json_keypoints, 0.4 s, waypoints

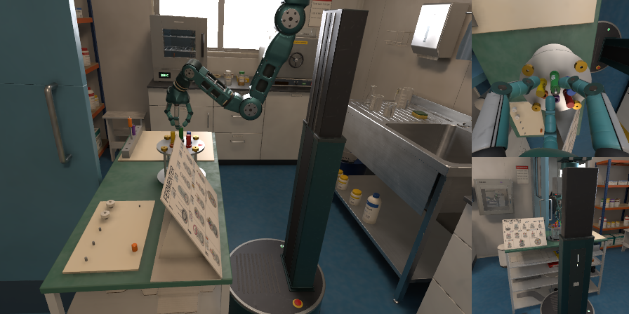R 480 -54 234, 0 0 -100, -86 52 0, 35, tips 0 -29 153, 21 12 152, -21 12 153. Base. Camera 323 1147 655, -7 -90 -43, -100 5 5
{"arm": {"points": [479.6, -53.9, 354.0, 503.8, -68.0, 234.1, 456.5, -39.4, 233.9], "thumb": [0.0, -28.9, 152.5], "index": [21.1, 12.2, 152.3], "middle": [-21.3, 12.3, 152.6]}, "base": [0.0, 0.0, 0.000]}

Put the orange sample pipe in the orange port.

{"arm": {"points": [480.4, -22.3, 403.3, 501.1, -33.1, 283.3, 459.4, -12.1, 283.3], "thumb": [0.0, -25.8, 152.3], "index": [19.9, 11.0, 152.1], "middle": [-19.0, 11.1, 152.4]}}
